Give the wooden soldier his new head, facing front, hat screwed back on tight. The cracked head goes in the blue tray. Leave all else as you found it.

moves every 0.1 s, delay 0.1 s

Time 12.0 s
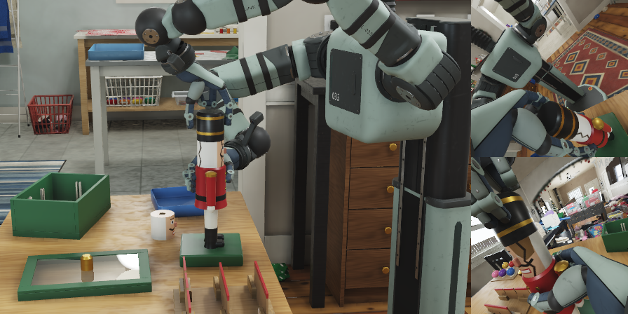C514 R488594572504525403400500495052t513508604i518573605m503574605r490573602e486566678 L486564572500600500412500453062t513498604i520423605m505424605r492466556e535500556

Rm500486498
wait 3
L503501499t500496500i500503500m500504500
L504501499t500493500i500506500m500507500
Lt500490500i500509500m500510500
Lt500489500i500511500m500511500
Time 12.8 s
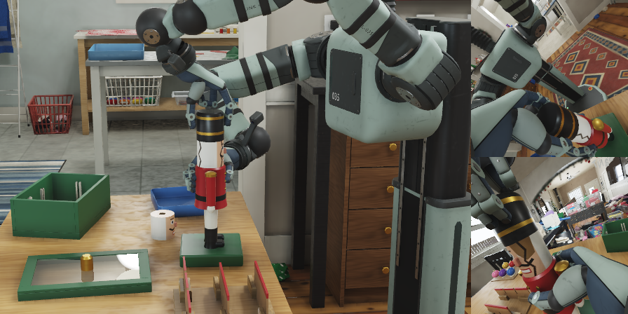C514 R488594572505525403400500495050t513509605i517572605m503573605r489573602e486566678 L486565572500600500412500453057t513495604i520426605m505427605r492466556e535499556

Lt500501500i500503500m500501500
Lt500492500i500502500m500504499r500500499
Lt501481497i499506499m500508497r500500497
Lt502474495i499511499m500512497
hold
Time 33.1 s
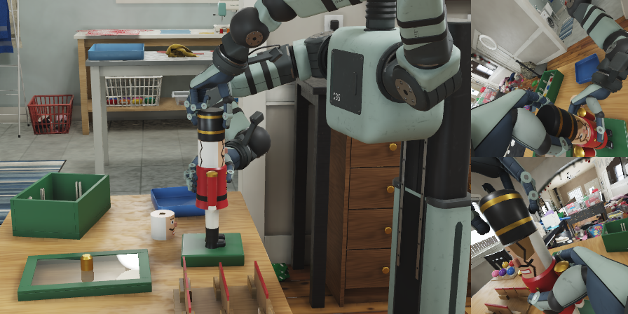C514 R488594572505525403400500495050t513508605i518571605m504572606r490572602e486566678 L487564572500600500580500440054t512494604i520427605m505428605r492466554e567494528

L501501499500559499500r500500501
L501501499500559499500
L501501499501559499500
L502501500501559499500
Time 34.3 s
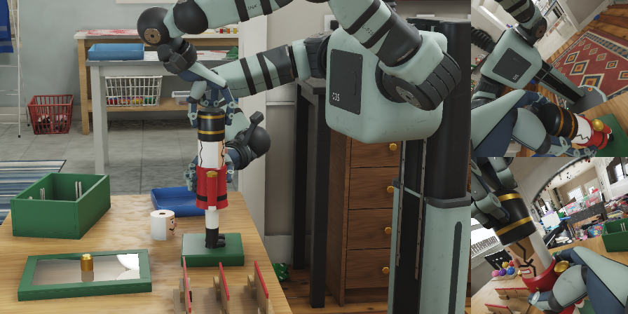C514 R488594572505525403400500495050t513508605i518571605m504572606r490572602e486566678 L487564572500600500412500453053t512493604i520427605m505428605r492466555e536499556

Lt500498500i499502500m500502500
L501501501t500495500i499505500m500505500
Li500508500
Lt500495500i500501500m500505500
Li500501500m500502500
L502501499500498500500t501488499i499505500m500505499r500500498
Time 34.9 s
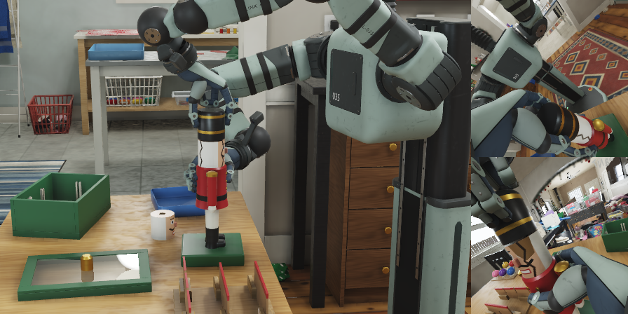C514 R488594572505525403400500495050t513508605i518571605m504572606r490572602e486566678 L487564572500600500412500453048t512491605i520430606m505431605r492466555e535499557

L502501499500488500500t501481497i499510499m500508498
L502501499500476500500t502480497i499510499m500510498r500500497
L502501499500461501500t502479497i499511499m500511498
L502501500500449501500r500500498
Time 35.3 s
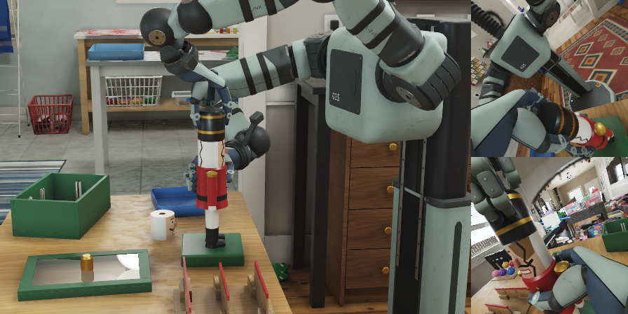C514 R488594572505525403400500495050t513508605i518571605m504572606r490572602e486566678 L487564572500600499427500432046t512489604i520431605m505432605r492466553e537499552

L503500500500444501500t502479496r500500498
L503501500500444501500t502478496r500500498e535502459
L502501501500444501500
L502501500500444500500m500509498r500500498
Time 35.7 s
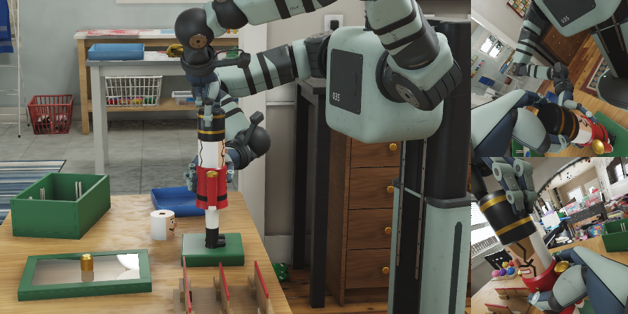C514 R488594572505525403400500495050t513508605i518571605m504572606r490572602e486566678 L487564572500600499491499400045t512490605i520432605m505433605r492466551e552497535

L502501501500444500500
L502501502500444501500
L502501502499444501500r500499498
L502501501499444500500
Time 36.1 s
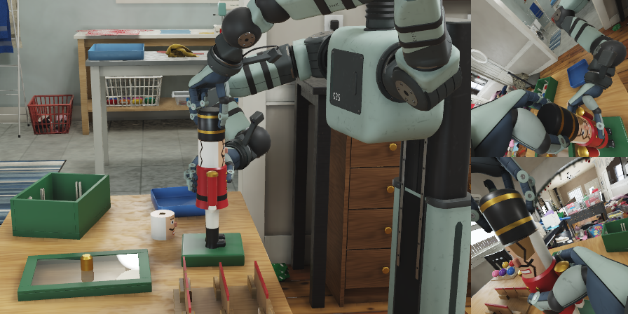C514 R488594572505525403400500495050t513508605i518571605m504572606r490572602e486566678 L487564572500600500576500435045t511490604i520432605m505432605r492466549e566497526

L502501501500443500500
L502501502500443501500
L501501502499444501500t505478496r500499499e475475557
L501501501499444500500
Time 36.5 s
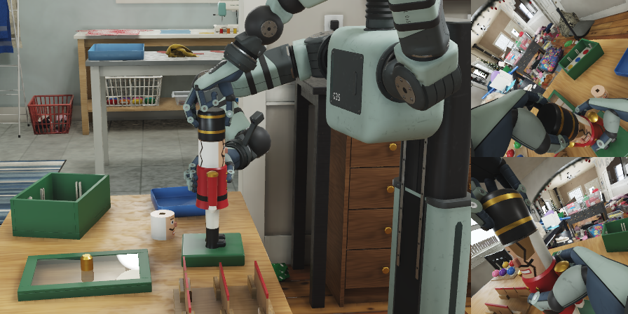C514 R488594572505525403400500495050t513508605i518571605m504572606r490572602e486566678 L487564572500600501600500505045t511489604i520432606m505432605r492465547e566486539

L501501501499443500500
L501501501499445500500
L501501502499455500500
Rt501533492r501495500 L501501501500467500500t502484498i499508499m500507499
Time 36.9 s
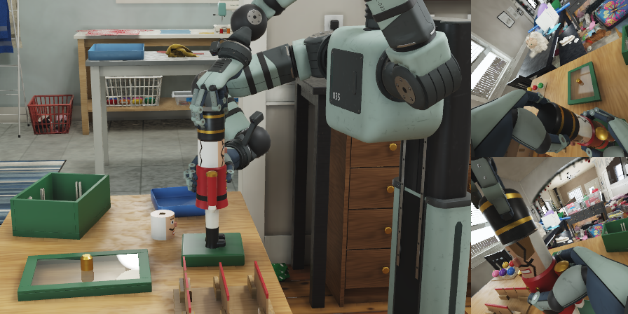C514 R488593572505525403400500495050t513508605i518571605m504572606r490572602e486566678 L487564572500600500557500582045t512489604i520431606m505432605r492464547e554481565

L502501500500482500500t501495500i500503500m500503500
Lt500501500i500499500m500499500
hold
L501501501500503500500t501501500i500499500
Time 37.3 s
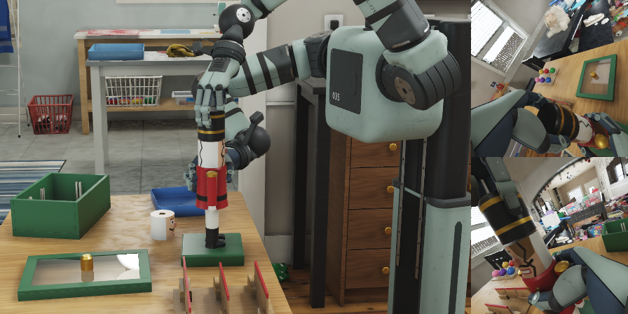C514 R488594572505525403400500495050t513508605i518571605m504572606r490572602e486566678 L487564572500600500537500593047t512491605i520430606m505431606r492464547e549483573

L501502500500520500500m500499500
L501501500500539499500t501503500i500497500m500498500e519494465
L503501499501551499500t500503500i500498500m500497500
L502501499501556499500
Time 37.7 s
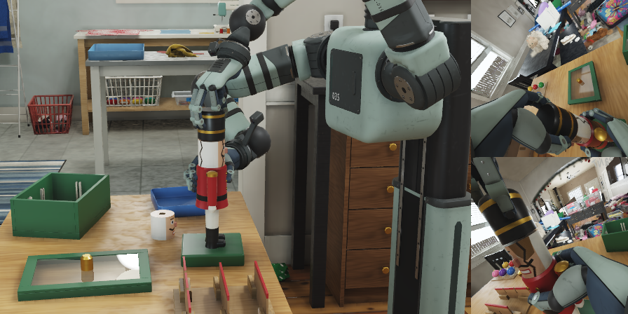C514 R488594572505525403400500495050t513508605i518571605m504572606r490572602e486566678 L487564573500600499563500578051t513492605i520429606m505429606r492464547e553482566

L502501499501558500500i500501500r500500501
L501501500501559500500m500501500r500501504
L502501500501560500500
L501501499500559500500t500499500r500501505
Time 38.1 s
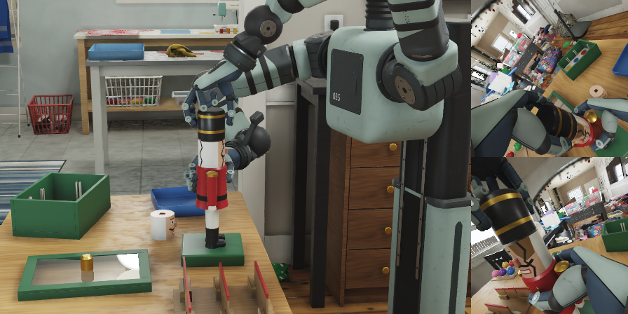C514 R488594572505525403400500495050t513509605i518571605m504572606r490572602e486566678 L487564573501600500600499502055t512494605i520428606m505427606r492465548e565486539

L501501499500559500500r500501505
L501501499501560499500
L501501499501560499500r500500503
L501501499501560500500
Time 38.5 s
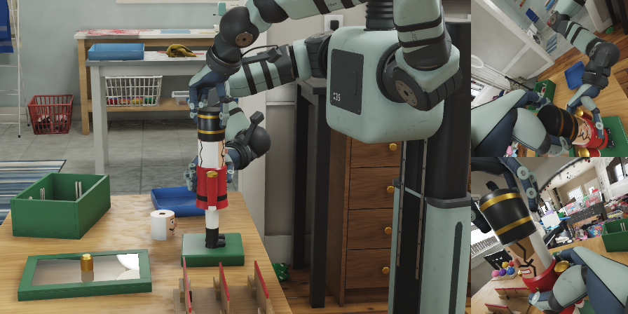C514 R488594572505526403400500495050t513508605i518571605m504572606r490572602e486566678 L487564572500600500556499417053t513494605i520428606m505428606r492466554e565496527

L501501499500560500500r500500501
L501501499500559500500
L502501500500559499500
L502501500500559499500
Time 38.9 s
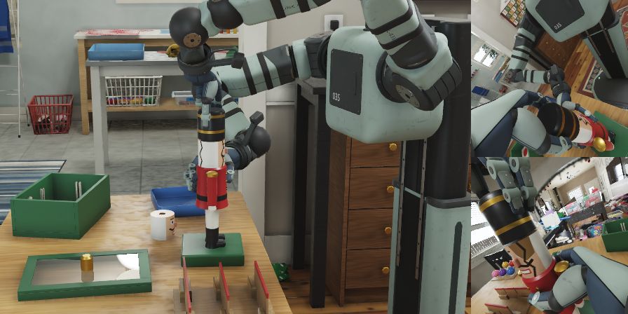C514 R488594572505525403400500495050t513508605i518571605m504572606r490572602e486566678 L487564572499600500470499405053t513494605i520428606m505428606r492466555e550497537

L502501500500554499500
L503501499500546499500
L503501498500527499500
L502500499500509500500
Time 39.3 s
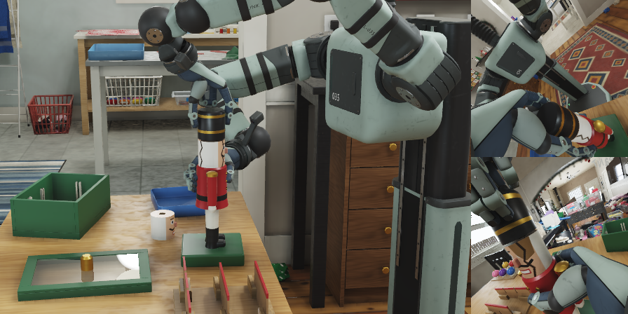C514 R488594572505525403400500495050t513508605i518571605m504572606r490572602e486566678 L487564572500600500416500446053t513494605i520428606m505428606r492466555e536499555

hold
L502501499
Lt500499500i500501500m500502500
Lt500495500i500504500m500505500
L502501499t500492500i500508500
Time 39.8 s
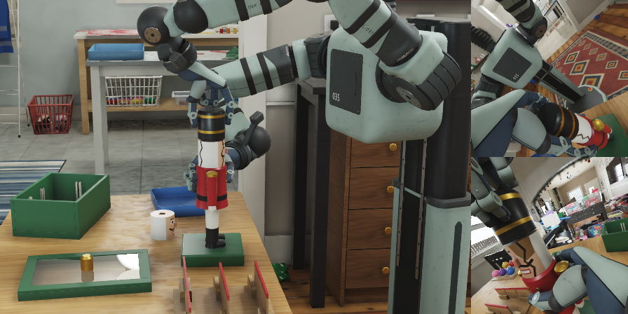C514 R488594572505525403400500495050t513508605i518571605m504572606r490572602e486566678 L487564572500600500412500453053t513493605i520428606m505428606r492466555e536499557

Lt500496500i500499500m500502500
L502501499i500501500m500502500
Lt501490499i499504499m500506498r500500498
L502501499501498500500t501483498i499510499m500510498
L502501499501488500500t501480497i499510499m500511498r500500497
L502501499500476500500t502479496i499511499m500512497
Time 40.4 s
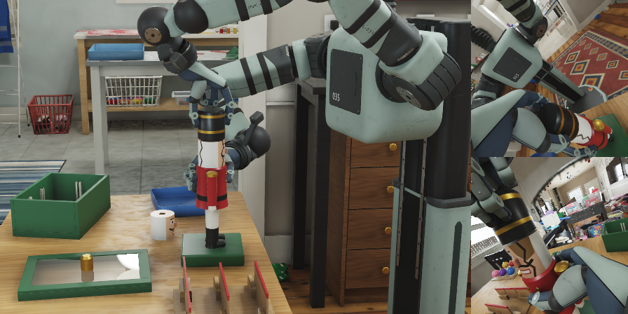C514 R488594572505525403400500495050t513508605i518571605m504572606r490572602e486566678 L487564572500600500412500452046t512489605i520430605m505431605r492466554e536499556

L502501500500461500500r500500498
L502501500500449501500r500500498
L503501500500445501500m500511498r500500498
L503501500500444500500e535503459
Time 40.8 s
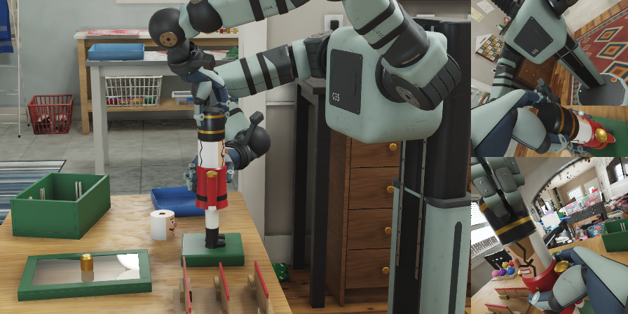C514 R488594572505525403400500495050t513508605i518571605m504572606r490572602e486566678 L487564572500600500442500419045t513489604i520431605m505432605r492466552e544498543

L502501500500444500500m500510498r500500498
L502501500500444500500
L502501501500444500500
L502501501499444500500r500499498
